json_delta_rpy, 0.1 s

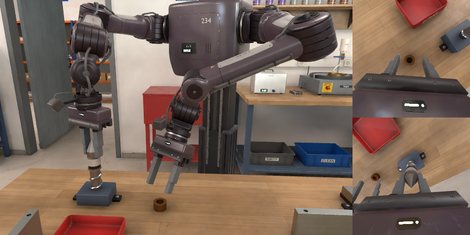R 582 -86 147, 0 0 -100, 1 -100 0, 31. L 522 88 69, 49 -10 -87, -21 -98 0, 58. Base. Camera 1011 428 419, -83 -49 -27, -51 86 0

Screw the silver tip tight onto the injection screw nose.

{"right": {"rotation": {"roll": 0.0, "pitch": 0.0, "yaw": -6.1}, "grip": 0.39}}
